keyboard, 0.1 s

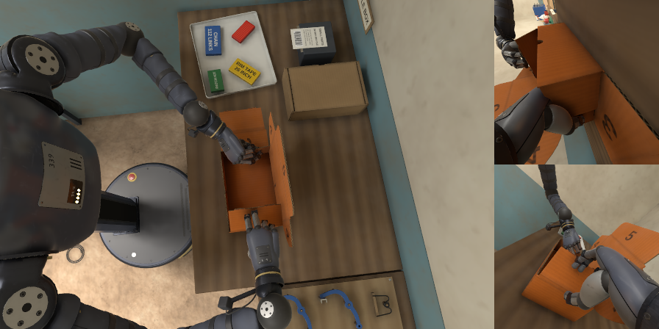R 19 784 10, -6 91 42, -13 -43 90, 47, tips 15 16 124, 24 77 125, 7 78 125, -10 40 66, -21 39 60. L 32 864 244, 85 51 12, -14 1 99, 0, tips 15 -38 124, 24 -51 126, 6 -52 126, -10 -43 56, -22 -41 51. Base. Camera 902, 0 97 23, 100 0 0

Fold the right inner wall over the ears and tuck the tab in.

R> a1 f7 w3 i1
